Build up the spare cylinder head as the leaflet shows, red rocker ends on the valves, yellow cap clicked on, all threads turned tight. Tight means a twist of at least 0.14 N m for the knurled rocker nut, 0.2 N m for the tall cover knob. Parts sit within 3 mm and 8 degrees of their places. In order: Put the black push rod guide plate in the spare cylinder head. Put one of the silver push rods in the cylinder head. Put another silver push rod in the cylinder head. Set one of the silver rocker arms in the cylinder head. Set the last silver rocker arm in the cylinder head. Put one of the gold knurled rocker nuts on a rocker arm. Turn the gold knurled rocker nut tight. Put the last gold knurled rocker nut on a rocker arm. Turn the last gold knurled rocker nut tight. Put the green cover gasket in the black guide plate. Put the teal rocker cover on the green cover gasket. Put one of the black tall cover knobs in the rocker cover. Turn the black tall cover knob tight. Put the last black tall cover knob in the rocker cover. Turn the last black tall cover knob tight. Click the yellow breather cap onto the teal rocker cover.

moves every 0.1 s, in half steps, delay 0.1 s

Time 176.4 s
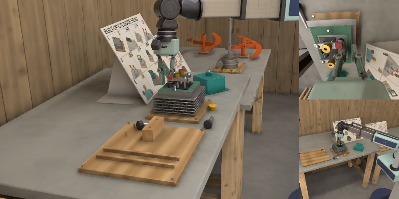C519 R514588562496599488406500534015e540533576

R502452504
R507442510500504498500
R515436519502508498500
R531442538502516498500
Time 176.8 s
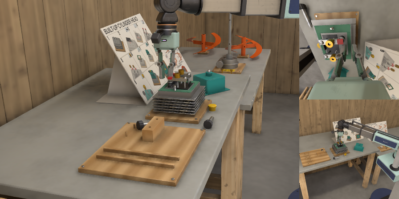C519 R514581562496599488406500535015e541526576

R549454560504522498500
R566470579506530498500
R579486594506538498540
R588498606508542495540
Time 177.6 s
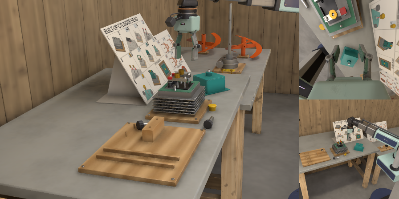C519 R536575589496600495424500566055e564522598

R588520606506542494540
R581530596506538494500
R570542583506534494500
R553552562504526496500
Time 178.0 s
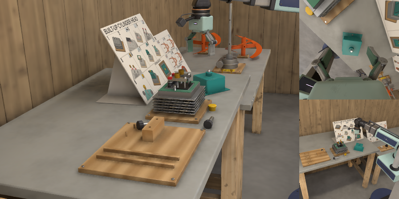C519 R548577603498600498439500579096e573524607

R538560545504518496500
R522558526502510498500
R511552513
R504540506
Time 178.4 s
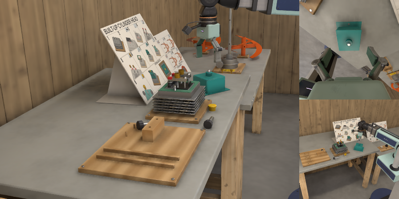C519 R555587612500600500449500586096e580533614

R502528502
hold
hold
hold
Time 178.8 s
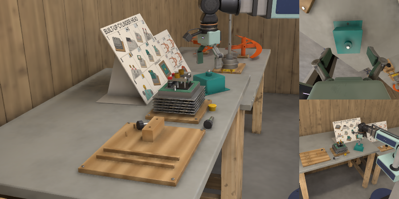C519 R555591613500600500450500586096e580536614

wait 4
R500506498
R500512498
R500522496500502500500
R500532496
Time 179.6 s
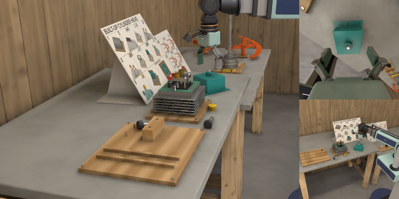C519 R555593612500600500450500586096e580537613

R500540496
R502546496
R502544498
R502542500
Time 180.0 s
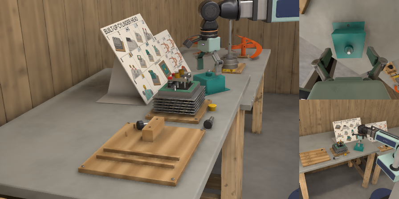C519 R555599612500600500450500587096e580542613

R500532500
R500522500
R500514500
R500506500
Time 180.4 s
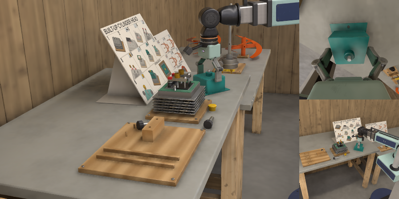C519 R555604612500600500450500587096e580546613

hold
hold
R500500500500500500460
R500500500500500500460
R500500500500500500460
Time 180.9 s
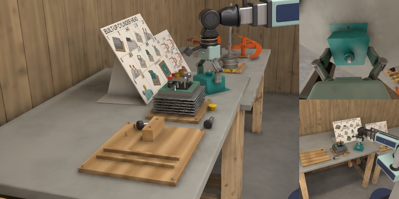C519 R555604612500600500450500587096e580546613

R500500500500500500460
R500500500500500500490
R500500500500500500490
R500500500500500500490
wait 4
R500492498
R498482496
R493462488500496500500
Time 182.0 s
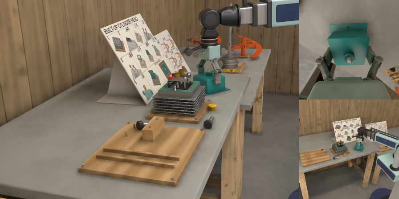C519 R555604612500600500450500587085e580545613

R486442479500492500500
R477424460500484500500
R466410442500478500500
R454406421500470500500
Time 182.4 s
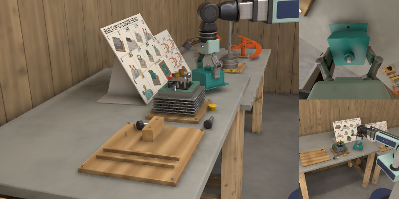C519 R553595608500600500446500584085e577537609

R447406408500466500500
R440410396500462500500
R438412392500460498500
R435414389498458498500
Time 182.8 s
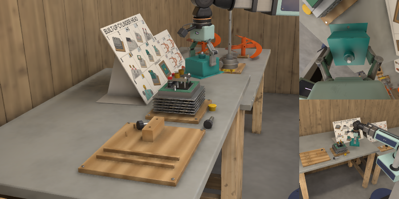C519 R545581594500600501431500573085e568525596

R435414389498458498500
R435416389498458500500
R437420388500458500500
R440436392500460500500
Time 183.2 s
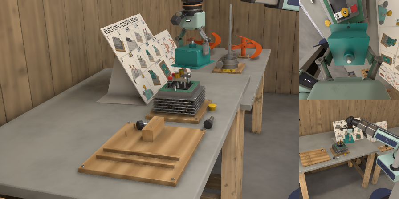C519 R535567576501600500417500555085e557514581

R444454400500464500500
R454484417498470500500
R463510439498478500500
R477530462498484500500
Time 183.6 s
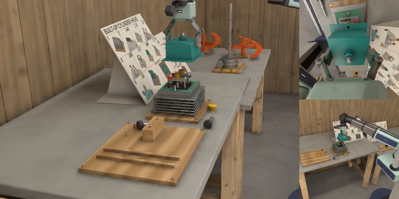C519 R527561563501600501408500540085e550509570

R486538479
R495534490
R500526496
R500516500
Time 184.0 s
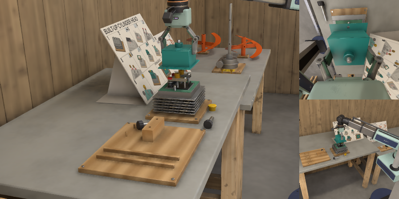C519 R524566558501600500406501534085e547514566

hold
hold
hold
hold
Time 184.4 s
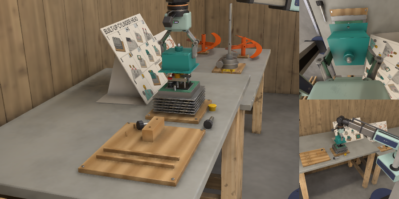C519 R524568558501600500406501534085e547515566

R500502500
R500508500
R500520500
R500530500
R500538500
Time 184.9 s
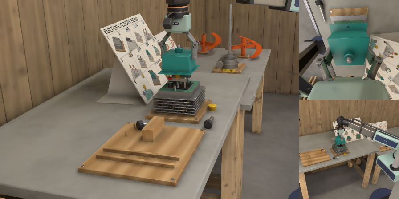C519 R524571558501600500406501534085e547517566

R500542500
R500542500
R500538500
R500532500
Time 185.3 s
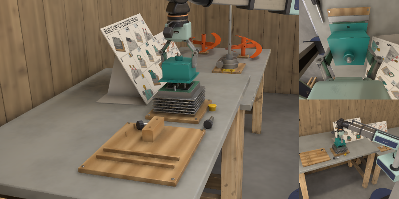C519 R524577558501600500406501534085e547523566

R500526500
R500520500
R500518500
R500514500
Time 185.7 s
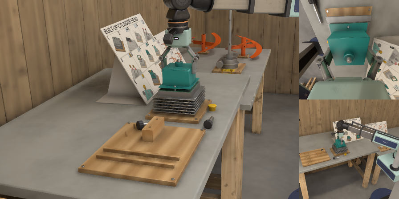C519 R524581558501600500406501534085e547526566

R500510500
hold
hold
hold
R500502500500500500510
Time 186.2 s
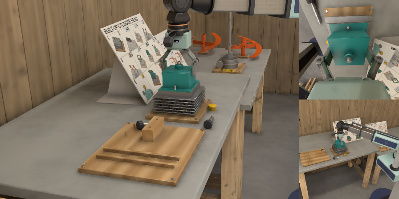C519 R524582558500600500406500534085e547528566

hold
hold
hold
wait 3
R500500500
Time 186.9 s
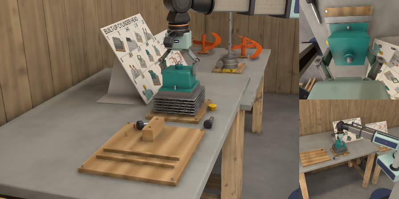C519 R524583558500600500406500534096e547528566

hold
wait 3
R500494500
R502486500
R502470496
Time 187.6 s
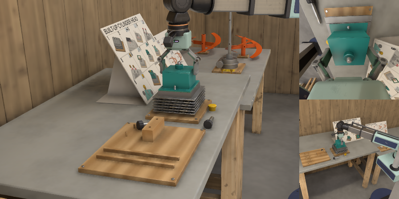C519 R524582558501600500406501534096e547527566

R505456490502500500500
R512450475506500498500
R521452456512500497500
R531470431518500495500
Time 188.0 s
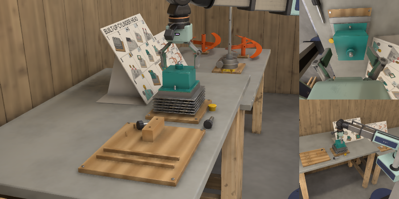C519 R525576555501600502406500534096e548523565

R541492411521500492500
R548512394525498490500
R552530388527498490500
R552542390527498490500
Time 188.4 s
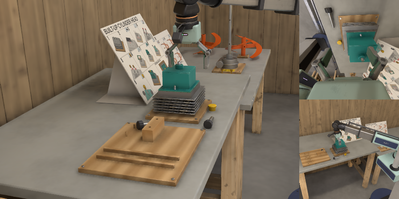C519 R533575540505599515406500533096e551522543

R550552394525498490460
R545560406523500492460
R538566421519500493460
R528570440514500495460
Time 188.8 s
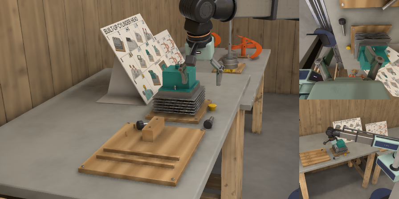C519 R540584524510595528405500533064e555531523

R519570460510500495473
R512564477
R505554490
R502540496
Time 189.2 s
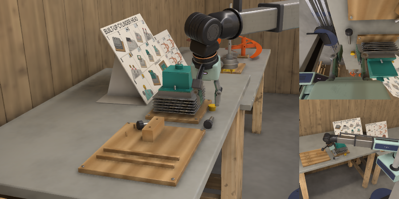C519 R542594519511594533405500533038e555541516

R500528498
hold
hold
hold
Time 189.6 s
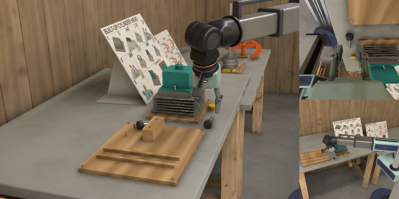C519 R542598519512594532405500533038e555544516

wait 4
R500504500500496500500
R500510498500492500500
R498520498500490500500
R498528496500488500500
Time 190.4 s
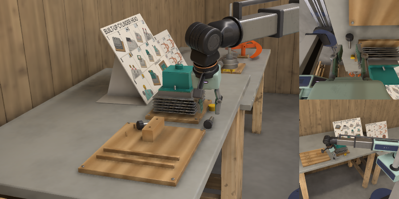C519 R542599519511594533405500530038e556545516

R498536498500490500500
R498540498500492500500
R498540500
R498536500
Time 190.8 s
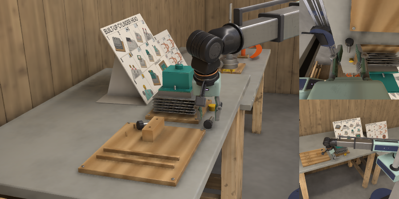C519 R542605519509594533403501525038e556550516

R500528500
R500520500
hold
hold
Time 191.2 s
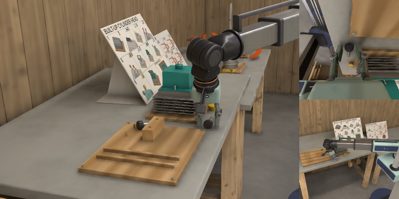C519 R542608519509594533403501525038e556553516

hold
R500500500500500500462
hold
hold
hold
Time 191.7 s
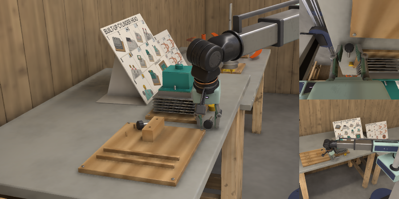C519 R542609519509594533403501525025e556553515

hold
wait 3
R500494500
R500484500
R500468500
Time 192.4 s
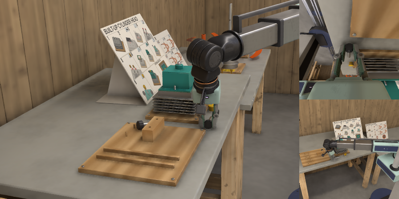C519 R542608519509594533403501525022e556553516

R500452500
R500434500500496500500
R498422500498488500500
R496416502496472500500
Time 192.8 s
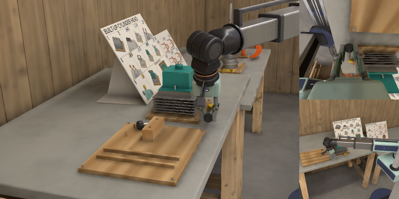C519 R542601519509594533403500524022e557545516

R494422504492452501500
R492432505488430501500
R490444507484412499500
R490456507482400497500
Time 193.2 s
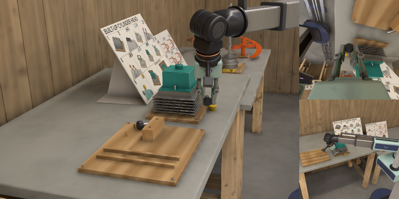C519 R541589519500596530400501498022e561534519

R491466509482394495500
R491474509481390491500
R491478509483390489500
R491482509485388487500
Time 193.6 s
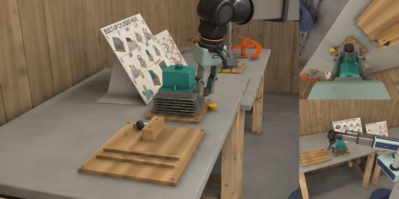C519 R540583520490598517417501444022e565529527

R490484507487388485500
R490486507489388483500
R491486509491390481500
R493488509495390480500
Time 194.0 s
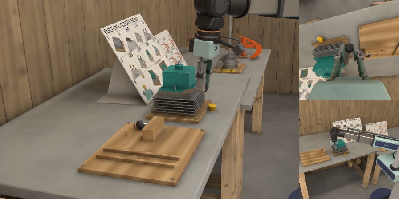C519 R538581522492600504463501407022e562526534

R493488511498390480500
R493490511500388480500
R493490511504388480500
R493490513506388479500
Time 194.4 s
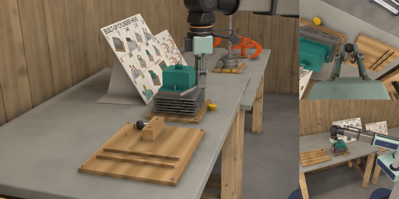C519 R537579523502600501522501402022e556525536

R491488513511390481500
R489488515515390481500
R489488515517390483500
R489488515521390484500
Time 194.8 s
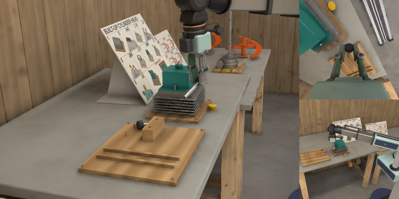C519 R535577525509599511573500432022e551524532

R487486517523392488500
R487486517527394492500
R483484517530394496500
R481484519534396499500
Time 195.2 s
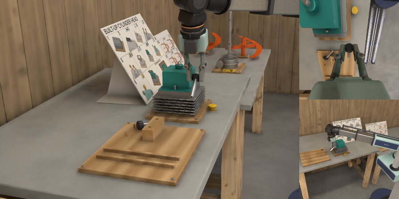C519 R533575528504596527599500483022e552523526

R480482522538400503500
R478478524543406509500
R474474526545414517500
R472472528550428524500
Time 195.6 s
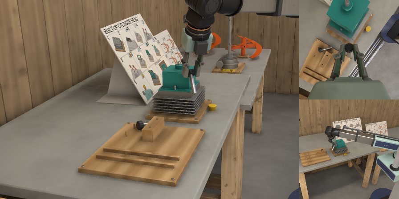C519 R530573531483589543593500536022e561525522

R468470532552444530500
R467470535557462536500
R465474537557478540500
R468482532551488540500
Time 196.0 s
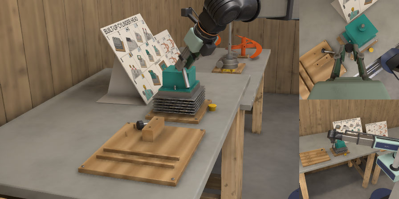C519 R525568536456569557579500562022e570532520

R474494526543494535500
R483502519530498526500
R489508513
R494506506509500507500
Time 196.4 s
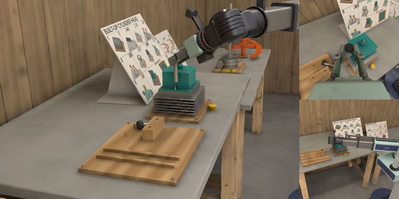C519 R521567540443546568576500564022e572541518

hold
hold
hold
hold
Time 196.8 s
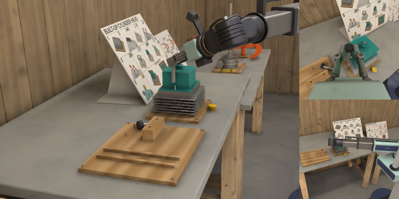C519 R521568541442543569576499564022e572543518

R502502504500500502500
R503504508502500502500
R503510512
R503514514504498502500
R503520512
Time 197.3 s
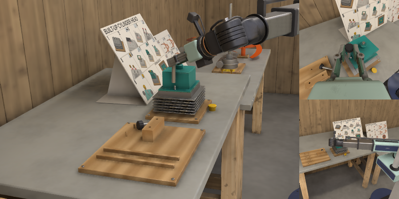C519 R521569542442542569576499565022e573544520

R505522508
R502524504
R502522502
R500518502
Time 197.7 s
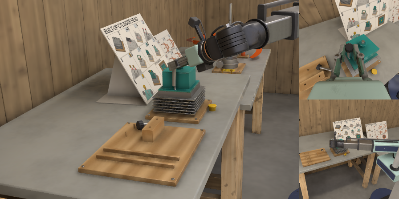C519 R521571543440540570576500565022e574547520

hold
hold
R500518500498502496500
hold
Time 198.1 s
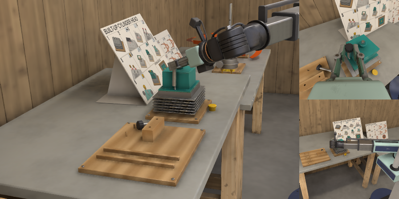C519 R522571543440539570576500565022e574548520

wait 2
R498516500
R498512502
R498504502
R500494502
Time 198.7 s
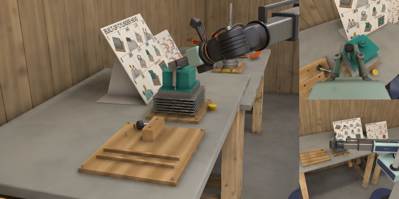C519 R521572543440539570576500565022e574548520

R500486500
R500478500
R500476500
R500482500
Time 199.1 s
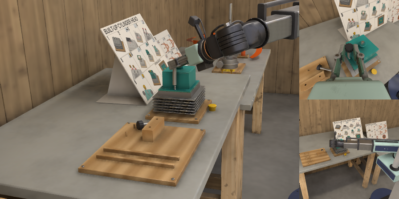C519 R521570544441541570576499565022e574546520

hold
hold
hold
hold
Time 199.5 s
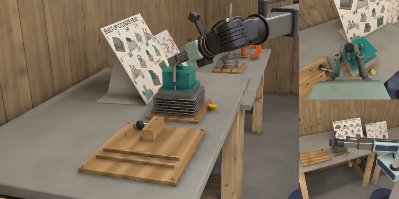C519 R521568544441541570576499565022e574544520

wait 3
R500504500
R500508500502500498500
R498512500502500496500
R498518500
R498520500500500496500
